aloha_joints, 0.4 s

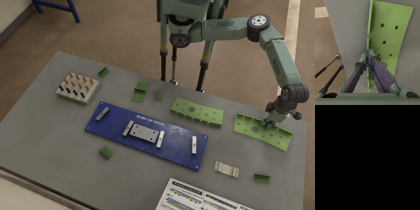R joints -102 107 94 79 73 90 -62, 507 517 885, 0 -1 -100, 100 -8 0, 4. Torso joints 603. Base. Camera 1084 222 1823, -45 -20 -87, -36 93 -3
[-1.778, 1.861, 1.633, 1.382, 1.269, 1.567, -1.083, 0.03, 0.603, 0.000, 0.000, 0.000]

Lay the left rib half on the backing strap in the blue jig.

[-1.775, 1.877, 1.621, 1.376, 1.256, 1.583, -1.084, 0.00, 0.603, 0.000, 0.000, 0.000]
